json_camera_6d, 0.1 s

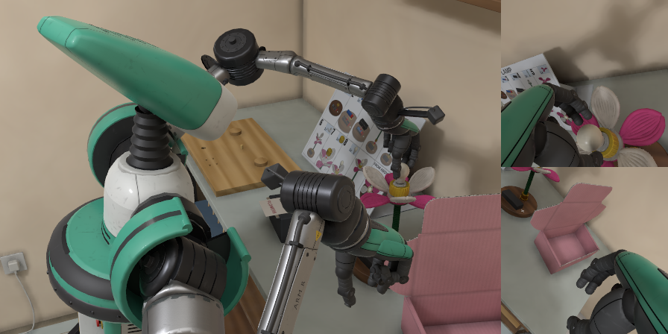R 155 166 762, 3 88 47, 81 -30 50, 37, tips 15 21 124, 24 73 126, 6 73 126, -10 40 66, -21 39 60. L 327 0 1206, 4 89 46, -59 40 -71, 43, tips 15 -18 124, 24 -75 125, 7 -75 125, -10 -40 66, -22 -39 59. Base. Camera 1649, -4 -88 -47
{"right": {"position": [0.155, 0.166, 0.762], "rotation": [-0.585, -0.363, 0.725, 0.810, -0.300, 0.503], "gripper": 0.037, "thumb": [0.015, 0.021, 0.124], "index": [0.024, 0.073, 0.126], "middle": [0.006, 0.073, 0.126], "ring": [-0.010, 0.040, 0.066], "little": [-0.021, 0.039, 0.060]}, "left": {"position": [0.327, 0.000, 1.206], "rotation": [0.808, 0.240, -0.538, -0.588, 0.396, -0.705], "gripper": 0.043, "thumb": [0.015, -0.018, 0.124], "index": [0.024, -0.075, 0.125], "middle": [0.007, -0.075, 0.125], "ring": [-0.010, -0.040, 0.066], "little": [-0.022, -0.039, 0.059]}, "base": [0.000, 0.000, 0.000]}

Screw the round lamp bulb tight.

{"right": {"position": [0.155, 0.166, 0.762], "rotation": [-0.585, -0.364, 0.725, 0.810, -0.299, 0.504], "gripper": 0.037, "thumb": [0.015, 0.020, 0.125], "index": [0.024, 0.072, 0.126], "middle": [0.006, 0.072, 0.126], "ring": [-0.010, 0.040, 0.066], "little": [-0.021, 0.039, 0.060]}, "left": {"position": [0.326, 0.001, 1.206], "rotation": [0.991, 0.024, -0.135, -0.130, 0.467, -0.874], "gripper": 0.043, "thumb": [0.015, -0.017, 0.124], "index": [0.024, -0.075, 0.125], "middle": [0.007, -0.075, 0.125], "ring": [-0.010, -0.040, 0.066], "little": [-0.022, -0.039, 0.059]}, "base": [0.000, 0.000, 0.000]}
